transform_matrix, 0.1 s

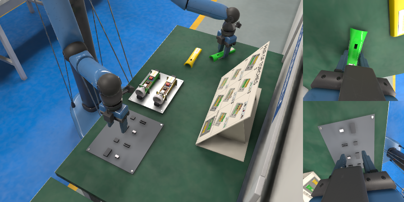R 481 -381 100, 0 0 -100, -100 -10 0, 50. L 605 351 8, 0 -1 -100, -90 43 0, 34. Base. Camera 943 -802 940, -38 54 -75, 83 56 -2
right matrix: 0.097 -0.995 0.000 0.481 -0.995 -0.097 0.001 -0.381 -0.001 0.000 -1.000 0.100; gripper: 0.050
left matrix: -0.434 -0.901 0.000 0.605 -0.901 0.434 -0.006 0.351 0.005 -0.002 -1.000 0.008; gripper: 0.034
base: 0.000 0.000 0.000

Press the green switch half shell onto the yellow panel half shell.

right matrix: 0.097 -0.995 0.000 0.481 -0.995 -0.097 0.001 -0.381 -0.001 0.000 -1.000 0.101
left matrix: -0.433 -0.901 0.001 0.605 -0.901 0.433 -0.005 0.351 0.004 -0.003 -1.000 0.009; gripper: 0.029
